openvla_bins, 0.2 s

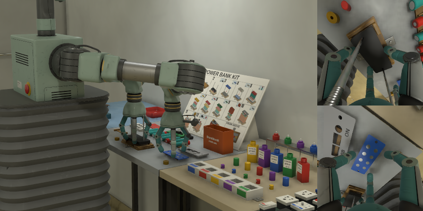R 52 164 1930, 1 98 20, -86 11 -50, 76, tips 0 -46 146, 40 23 146, -40 23 146. L -95 128 2093, 0 98 21, 85 -11 51, 66, tips 0 44 146, 33 -20 146, -34 -20 147. Base. Camera 577, -1 -98 -20

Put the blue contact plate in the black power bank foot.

128 134 130 128 128 128 136 128 128 128 128 128 128 128 128 128 128 130 128 128 128 128 91 128 129 129 129 127 128 128 127 128 128 128 128
